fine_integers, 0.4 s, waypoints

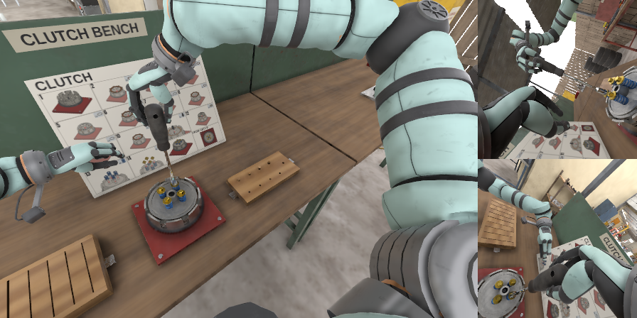R 478 -72 315, 0 0 -100, 63 78 1, 22, tips 6 20 103, 23 55 105, 3 54 105. L 539 31 196, 32 -65 -69, 10 75 -65, 5, tips 13 -27 105, 13 -52 106, 6 -37 62. Base. Head -29 41. Camera 118 -41 549, 60 -37 -71, -48 -87 5
47760,-7206,31488,10411,29625,90,2158,600,1996,10340,2252,5469,10495,303,5358,10529,53893,3085,19560,-314,26156,-10032,456,1282,-2707,10451,1282,-5193,10565,555,-3653,6214,0,0,0,-5089,7077

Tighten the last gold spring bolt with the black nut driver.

47802,-7239,31343,10586,29562,41,2578,475,1710,10347,2137,5655,10510,274,5668,10553,53913,3085,19549,-313,26163,-10021,500,1283,-2751,10457,1252,-5242,10558,549,-3654,6186,-1,-1,0,-5087,7077
